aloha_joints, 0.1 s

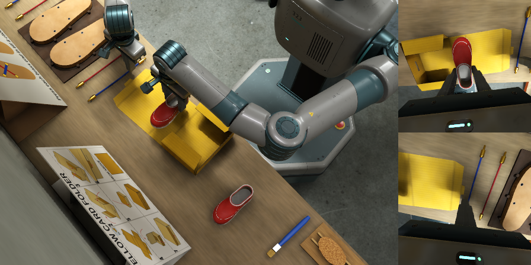R joints 85 67 -72 117 -86 103 -130, 508 -397 51, 1 0 -100, -1 -100 0, 0. L joints 101 -8 -85 81 100 -95 89, 518 -191 95, 0 1 -100, -1 -100 -1, 45. Torso joints 528. Base. Camera 935 269 1414, -28 -24 -93, -67 75 1
[1.755, -0.144, -1.488, 1.413, 1.740, -1.659, 1.560, 0.35, 1.477, 1.172, -1.251, 2.034, -1.506, 1.789, -2.270, 0.00, 0.528, 0.000, 0.000, 0.000]

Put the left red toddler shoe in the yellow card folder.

[1.686, -0.120, -1.552, 1.473, 1.677, -1.585, 1.583, 0.31, 1.476, 1.172, -1.252, 2.035, -1.506, 1.788, -2.269, 0.00, 0.529, 0.000, 0.000, 0.000]
